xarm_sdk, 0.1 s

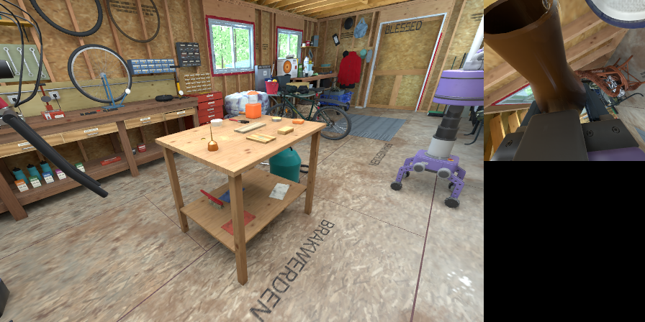R 720 388 987, 59 79 -13, -31 8 -95, 64. Base. Camera 25 -2607 1289, -67 61 -42, 69 72 -5
arm.set_servo_cartesian([719.8, 388.4, 987.2, -97.8, 17.2, -39.1])
arm.set_gripper_position(575)
base.move(0.0, 0.0, 0.0)

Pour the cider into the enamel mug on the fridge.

arm.set_servo_cartesian([717.8, 393.3, 973.6, -103.5, 10.0, -40.4])
arm.set_gripper_position(487)
base.move(0.1, 0.1, 0.0)
